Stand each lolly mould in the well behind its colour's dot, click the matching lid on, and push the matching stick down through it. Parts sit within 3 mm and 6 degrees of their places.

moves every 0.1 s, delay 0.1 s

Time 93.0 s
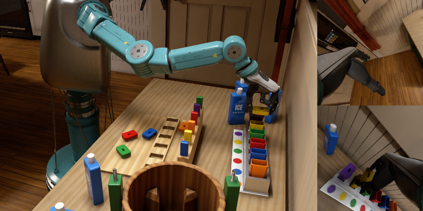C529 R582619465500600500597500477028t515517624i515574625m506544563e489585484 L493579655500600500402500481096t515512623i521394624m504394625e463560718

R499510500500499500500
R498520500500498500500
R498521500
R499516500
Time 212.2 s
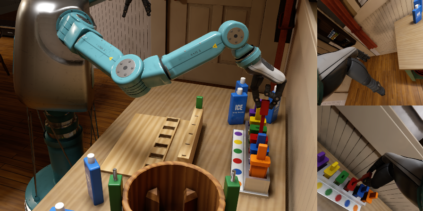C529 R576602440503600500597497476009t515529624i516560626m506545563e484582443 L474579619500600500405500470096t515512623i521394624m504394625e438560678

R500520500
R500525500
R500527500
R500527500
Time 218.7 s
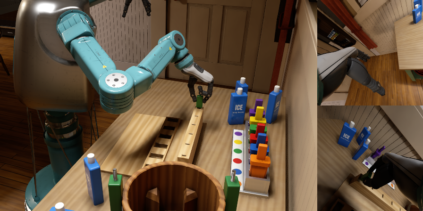C529 R538623492500600500597500475008t515529624i516561625m507544570e474591438 L475579619500600500405500470096t515512623i521394624m504394625e439560678

R500464500
R501462500m500500497
R502461499e513485504
R509460492m500500497e511479502
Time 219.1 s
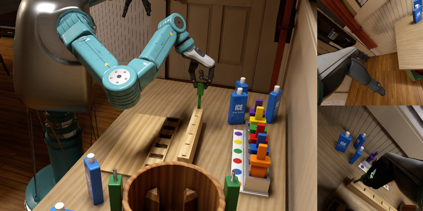C529 R538609492500600500597500475009t515529624i516561625m507544567e478589440 L475579619500600500405500470096t515512623i521394624m504394625e439560678

R517458483e509478501
R525462475m500500497e507480501
R530467471
R533471468
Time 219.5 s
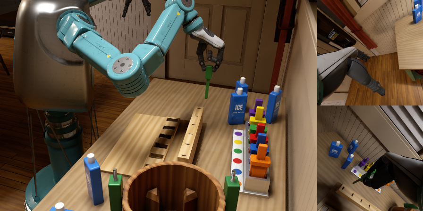C529 R544591485499600500597501475009t515529624i516561625m507544564e482580441 L474579619500600500405500470096t515512623i521394624m504394625e439560678

R534475466
R536480465
R537485464
R538493463499499499500
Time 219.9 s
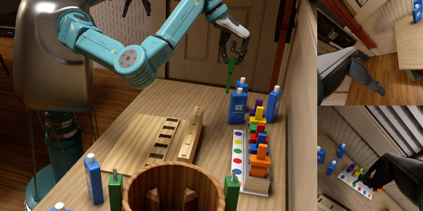C529 R559580471499600501597501476009t515529624i516561625m507544563e487576445 L474579619500600500405500470096t515512623i521394624m504394625e438560678

R538502463
R533513468
R526522475
R516522484
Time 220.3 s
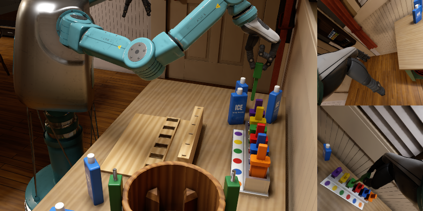C529 R574580456499600501597502477009t515529624i516561625m507544563e493573451 L475579619500600500405500470096t515512623i521394624m504394625e438560678

R507518493
R502512498
R501506500
hold
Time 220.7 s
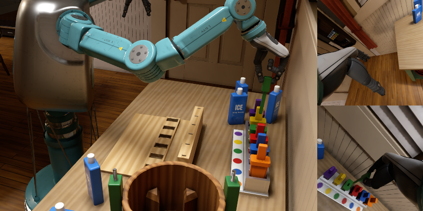C529 R579588452499600500597501477009t515529624i516561625m507544563e493575451 L475579619500600500405500470096t515512623i521394624m504394625e438560678

R500501500
hold
hold
hold
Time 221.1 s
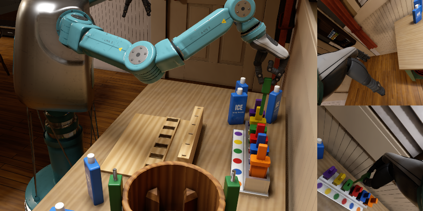C529 R579589452500600500597500476009t515529624i516561625m507544563e492575450 L475579619500600500405500470096t515512623i521394624m504394625e438560678

R500511500501500499500
R500523499
R500527498501500499500
R501525499502500499500t502513497m500501500
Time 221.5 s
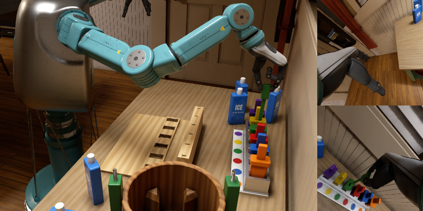C529 R579595452501600501597500476009t515529624i516561625m507544563e491578449 L475579619500600500405500470096t515512623i521394624m504394625e438560678

R500520500
R500515500
R500516500
R500520500
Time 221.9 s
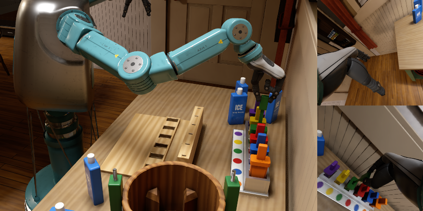C529 R579603452501600502597499476009t515529624i516561625m507545563e488581447 L475579619500600500405500470096t515512623i521394624m504394625e438560678

R500525500
R500527500
R500527500
R500524500
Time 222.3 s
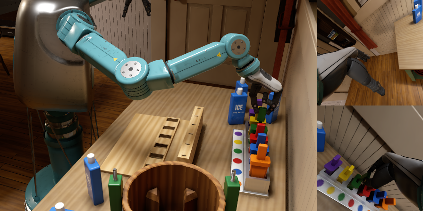C529 R579614452501600502597499476009t515529624i516561625m507545563e486585446 L475579619500600500405500470096t515512623i521394624m504394625e438560678

R500518500
R500512500
R500507500
hold
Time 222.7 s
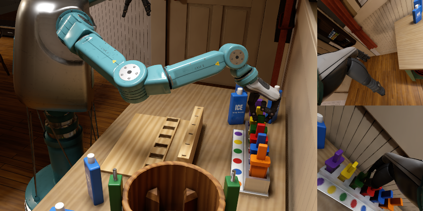C529 R579619452502600502597499476009t516529624i516561625m507545563e484587445 L474579620500600500405500470096t515512623i521394624m504394625e438560678

hold
R500503500t501506498i501494498
R500501500t500501500i500500501
R500501500t500499500i500501500
Rt500499500i500502500
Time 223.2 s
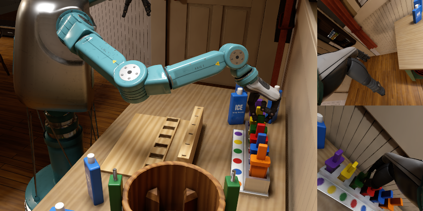C529 R579619452502600502597499476010t516528624i516561625m507545563e484587445 L474579620500600500405500470096t515512623i521394624m504394625e438560678

Rt500498500i500502499
R500497499t500497500i500503500
R500488499t500494500i500507500m500498503
R499477500t500496500m500499504
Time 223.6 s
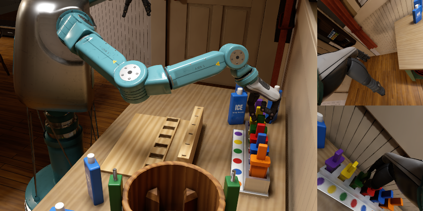C529 R579619452501600502597499477014t515526624i516564625m507545563e485587445 L475579619500600500405500470096t515512623i521394624m504394625e438560678

R496466499t500498500m500498508
R490460496499500501500m499499507
R482456493m499500506
R476455491i500501500m500501504
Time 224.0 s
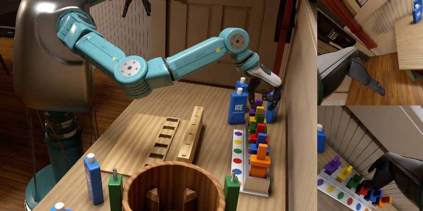C529 R577606451501600502597500476019t515522624i516570625m507543570e485583445 L475579620500600500405500470096t515512623i521394624m504394625e438560678

R474458489499500500500m500500502
R476463490m500500502
R482474493499500501500m500500501
R488483496
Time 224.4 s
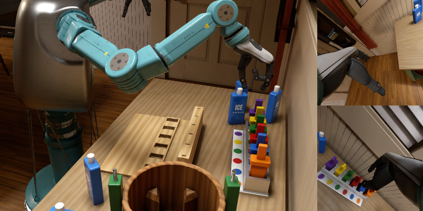C529 R567588447501600500597499476020t515522624i516571625m506543574e481576440 L474579619500600500405500470096t515512623i521394624m504394625e438560678

R494491498
R497496498
R499499499
hold
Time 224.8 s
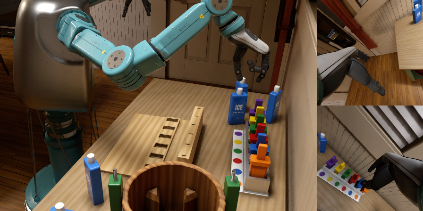C529 R563583445500600500597500476020t515522624i516571625m506543574e480575439 L475579620500600500405500470096t515512623i521394624m504394625e438560678

hold
hold
hold
hold
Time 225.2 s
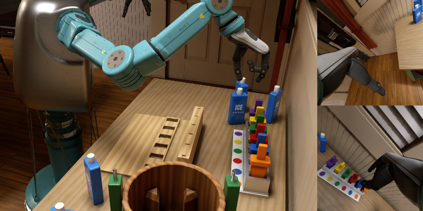C529 R563583445500600500597500476020t515522624i516571625m506543574e480575439 L475579619500600500405500470096t515512623i521394624m504394625e438560678

hold
hold
hold
hold
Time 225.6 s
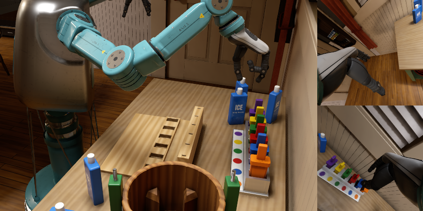C529 R563583445500600500597500476020t515522624i516571625m506543574e480575439 L475579619500600500405500470096t515512623i521394624m504394625e438560678

done
